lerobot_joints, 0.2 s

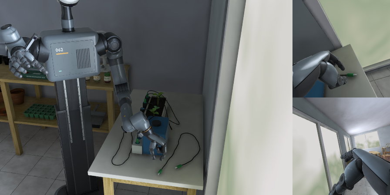R joints -52 100 76 139 -136 46 -56, 505 -206 636, 72 50 -47, 69 -58 44, 96, tips 17 -13 122, 29 106 123, 6 107 125, -18 107 121. L joints -3 12 -16 91 -23 -73 93, 510 308 87, 14 -12 -98, -39 -92 6, 9, tips 17 -29 124, 25 -64 125, 6 -44 75, -13 -40 67. Torso joints 848. Base. Camera 1576 -242 997, -82 37 -43, 41 91 1
{"right_j1.pos": -51.6, "right_j2.pos": 99.9, "right_j3.pos": 76.1, "right_j4.pos": 138.6, "right_j5.pos": -136.0, "right_j6.pos": 46.0, "right_j7.pos": -55.9, "right_grip.pos": 100, "right_thumb_x.pos": 16.8, "right_thumb_y.pos": -12.7, "right_thumb_z.pos": 121.9, "right_index_x.pos": 29.1, "right_index_y.pos": 106.0, "right_index_z.pos": 123.5, "right_middle_x.pos": 5.6, "right_middle_y.pos": 107.0, "right_middle_z.pos": 124.6, "right_ring_x.pos": -18.0, "right_ring_y.pos": 106.8, "right_ring_z.pos": 121.1, "left_j1.pos": -2.9, "left_j2.pos": 11.9, "left_j3.pos": -15.9, "left_j4.pos": 91.1, "left_j5.pos": -23.0, "left_j6.pos": -73.4, "left_j7.pos": 92.5, "left_grip.pos": 9, "left_thumb_x.pos": 16.8, "left_thumb_y.pos": -28.7, "left_thumb_z.pos": 123.5, "left_index_x.pos": 25.1, "left_index_y.pos": -64.0, "left_index_z.pos": 124.6, "left_middle_x.pos": 5.6, "left_middle_y.pos": -43.9, "left_middle_z.pos": 74.8, "left_ring_x.pos": -13.1, "left_ring_y.pos": -40.4, "left_ring_z.pos": 66.8, "t1.pos": 848.3, "forward.pos": 0.0, "left.pos": 0.0, "turn_left.pos": 0.0}

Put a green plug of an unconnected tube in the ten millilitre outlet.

{"right_j1.pos": -51.6, "right_j2.pos": 99.8, "right_j3.pos": 76.1, "right_j4.pos": 138.7, "right_j5.pos": -135.9, "right_j6.pos": 46.1, "right_j7.pos": -55.9, "right_grip.pos": 100, "right_thumb_x.pos": 16.8, "right_thumb_y.pos": -12.7, "right_thumb_z.pos": 121.9, "right_index_x.pos": 29.1, "right_index_y.pos": 105.9, "right_index_z.pos": 123.5, "right_middle_x.pos": 5.6, "right_middle_y.pos": 107.0, "right_middle_z.pos": 124.6, "right_ring_x.pos": -18.0, "right_ring_y.pos": 106.8, "right_ring_z.pos": 121.1, "left_j1.pos": -6.6, "left_j2.pos": 11.8, "left_j3.pos": -15.9, "left_j4.pos": 87.9, "left_j5.pos": -26.0, "left_j6.pos": -61.4, "left_j7.pos": 99.4, "left_grip.pos": 10, "left_thumb_x.pos": 17.1, "left_thumb_y.pos": -28.0, "left_thumb_z.pos": 124.0, "left_index_x.pos": 24.8, "left_index_y.pos": -64.1, "left_index_z.pos": 124.5, "left_middle_x.pos": 5.6, "left_middle_y.pos": -43.9, "left_middle_z.pos": 75.0, "left_ring_x.pos": -13.2, "left_ring_y.pos": -40.6, "left_ring_z.pos": 66.7, "t1.pos": 848.2, "forward.pos": 0.0, "left.pos": 0.0, "turn_left.pos": 0.0}
